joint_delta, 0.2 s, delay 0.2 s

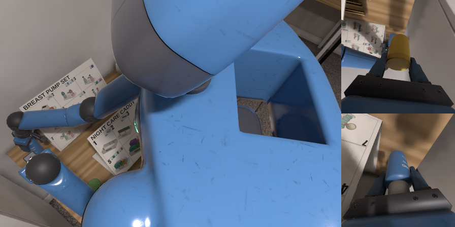R joints -8 36 43 -2 -67 9, 672 -141 104, 21 0 -98, 0 100 0, 60. L joints -25 5 140 2 -109 -4, 450 37 387, 51 -28 -81, 50 87 2, 57. Torso joints 845. Base. Camera 60 258 1131, -3 -55 -83, -99 -10 10

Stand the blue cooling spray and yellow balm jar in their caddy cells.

R485431772498297508494 L500499501500500500493 B500500500
